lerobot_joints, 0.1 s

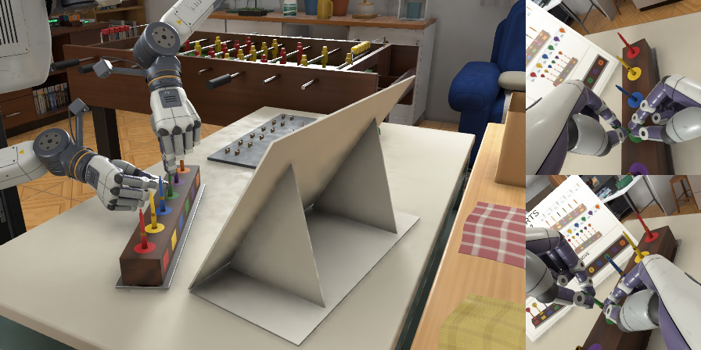R joints -7 -1 -54 107 -65 -48 138, 436 124 74, 62 73 -28, 76 -65 0, 0, tips 14 41 124, 17 49 125, 7 44 66, -10 42 59, -22 41 53. L joints 105 52 -128 132 39 -47 74, 444 142 107, 1 2 -100, -87 49 0, 0, tips 19 -40 124, 16 -55 125, 6 -44 65, -10 -41 57, -22 -41 52. Torso joints 657. Base. Camera 1098 -397 448, -58 71 -40, 78 63 0
{"right_j1.pos": -6.9, "right_j2.pos": -0.8, "right_j3.pos": -53.6, "right_j4.pos": 107.0, "right_j5.pos": -64.6, "right_j6.pos": -47.8, "right_j7.pos": 138.2, "right_grip.pos": 0, "right_thumb_x.pos": 13.6, "right_thumb_y.pos": 41.3, "right_thumb_z.pos": 123.7, "right_index_x.pos": 17.0, "right_index_y.pos": 49.1, "right_index_z.pos": 124.9, "right_middle_x.pos": 6.6, "right_middle_y.pos": 43.7, "right_middle_z.pos": 66.2, "right_ring_x.pos": -9.8, "right_ring_y.pos": 41.9, "right_ring_z.pos": 59.2, "right_little_x.pos": -21.8, "right_little_y.pos": 40.8, "right_little_z.pos": 53.3, "left_j1.pos": 105.2, "left_j2.pos": 51.5, "left_j3.pos": -128.2, "left_j4.pos": 132.0, "left_j5.pos": 38.8, "left_j6.pos": -47.2, "left_j7.pos": 73.7, "left_grip.pos": 0, "left_thumb_x.pos": 18.8, "left_thumb_y.pos": -40.0, "left_thumb_z.pos": 124.4, "left_index_x.pos": 16.2, "left_index_y.pos": -54.9, "left_index_z.pos": 125.4, "left_middle_x.pos": 6.3, "left_middle_y.pos": -43.9, "left_middle_z.pos": 65.1, "left_ring_x.pos": -9.6, "left_ring_y.pos": -41.1, "left_ring_z.pos": 57.4, "left_little_x.pos": -21.7, "left_little_y.pos": -41.4, "left_little_z.pos": 52.3, "t1.pos": 656.5, "forward.pos": 0.0, "left.pos": 0.0, "turn_left.pos": 0.0}

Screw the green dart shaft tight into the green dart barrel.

{"right_j1.pos": -6.8, "right_j2.pos": -1.0, "right_j3.pos": -53.5, "right_j4.pos": 106.3, "right_j5.pos": -64.9, "right_j6.pos": -47.5, "right_j7.pos": 138.7, "right_grip.pos": 0, "right_thumb_x.pos": 15.7, "right_thumb_y.pos": 49.9, "right_thumb_z.pos": 121.6, "right_index_x.pos": 18.0, "right_index_y.pos": 40.1, "right_index_z.pos": 121.9, "right_middle_x.pos": 6.6, "right_middle_y.pos": 44.7, "right_middle_z.pos": 65.2, "right_ring_x.pos": -10.1, "right_ring_y.pos": 42.2, "right_ring_z.pos": 58.5, "right_little_x.pos": -21.5, "right_little_y.pos": 40.8, "right_little_z.pos": 53.6, "left_j1.pos": 116.8, "left_j2.pos": 47.8, "left_j3.pos": -142.6, "left_j4.pos": 125.5, "left_j5.pos": 55.0, "left_j6.pos": -21.5, "left_j7.pos": 43.8, "left_grip.pos": 0, "left_thumb_x.pos": 14.5, "left_thumb_y.pos": -51.5, "left_thumb_z.pos": 120.6, "left_index_x.pos": 18.2, "left_index_y.pos": -43.9, "left_index_z.pos": 121.5, "left_middle_x.pos": 6.2, "left_middle_y.pos": -43.9, "left_middle_z.pos": 62.8, "left_ring_x.pos": -10.6, "left_ring_y.pos": -41.9, "left_ring_z.pos": 55.8, "left_little_x.pos": -21.6, "left_little_y.pos": -42.1, "left_little_z.pos": 50.9, "t1.pos": 658.3, "forward.pos": 0.0, "left.pos": 0.0, "turn_left.pos": 0.0}
